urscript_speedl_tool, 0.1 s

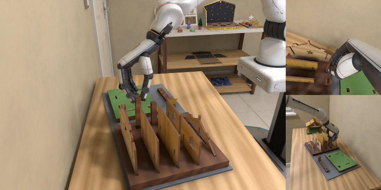R -32 375 680, 8 95 -30, -100 9 0, 7, tips 21 50 176, 30 83 178, 6 74 177, -18 73 173, -40 77 155. Base. Camera 533, -2 48 88, 100 4 0

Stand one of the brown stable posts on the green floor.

speedl(in_tool([-0.015, -0.007, -0.045, -0.05, 0.01, 0.17]), a=5)
rq_move(255)
set_thumb([0.000, 0.000, 0.000])
set_index([0.000, 0.000, 0.000])
set_middle([0.000, 0.000, 0.000])
set_ring([0.000, 0.000, 0.000])
set_little([0.000, 0.000, 0.000])
set_base([0.000, 0.000, 0.00])
